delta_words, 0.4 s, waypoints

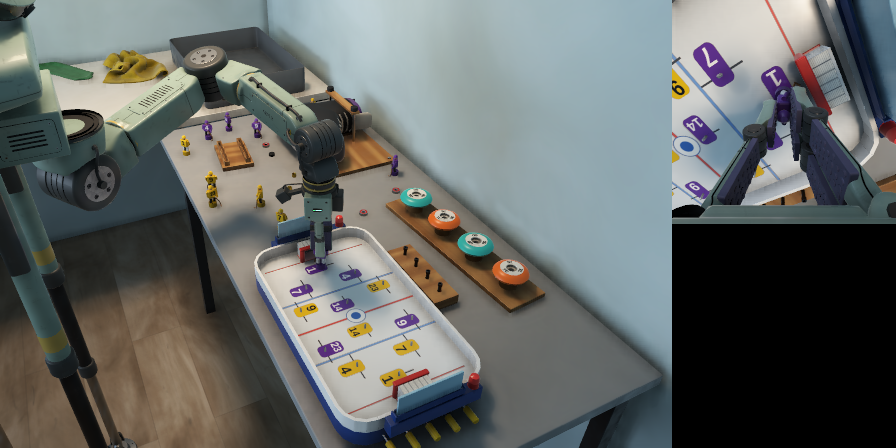R -32 751 962, 0 100 1, 7 -1 100, 12. Base. Camera 1608, 0 59 81, 100 0 0

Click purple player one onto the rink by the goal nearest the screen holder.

R right 1 up 1 tipaway 0 open 14 B500500500
